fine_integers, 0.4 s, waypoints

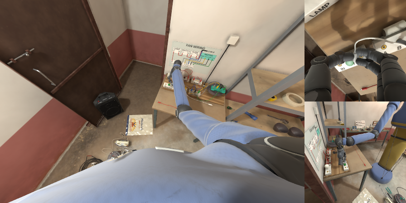R 919 -306 836, -5 6 -100, -81 -59 1, 3, tips 0 -14 159, 15 10 160, -15 12 161. Base. Camera 128 -11 1734, 53 -4 -85, -8 -100 0
91884,-30584,83636,-27728,14159,1093,278,0,-1417,15870,1517,1001,15982,-1517,1220,16081,0,0,0

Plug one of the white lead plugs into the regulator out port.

91848,-30651,85638,-27723,14171,1107,0,0,-845,15514,1517,519,15733,-1517,526,15762,3,6,1
